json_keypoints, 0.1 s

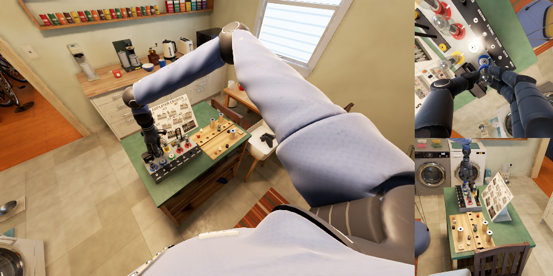R 709 127 1048, 0 0 -100, -96 28 0, 14, tips 0 -18 175, 15 18 177, -15 20 177. Base. Head -17 49. Camera 150 -9 1728, 62 -20 -76, -29 -96 1
{"arm": {"points": [709.6, 126.6, 1167.7, 725.6, 122.0, 1047.6, 692.7, 131.8, 1047.8], "thumb": [0.0, -18.0, 175.1], "index": [15.2, 17.9, 177.1], "middle": [-15.2, 19.9, 177.4]}, "base": [0.0, 0.0, 0.000], "head": [-0.294, 0.847]}

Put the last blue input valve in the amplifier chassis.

{"arm": {"points": [708.0, 124.6, 1131.8, 718.0, 122.4, 1011.8, 698.3, 128.2, 1011.8], "thumb": [0.0, 8.7, 161.4], "index": [15.2, -3.9, 167.3], "middle": [-15.2, -4.0, 167.5]}}
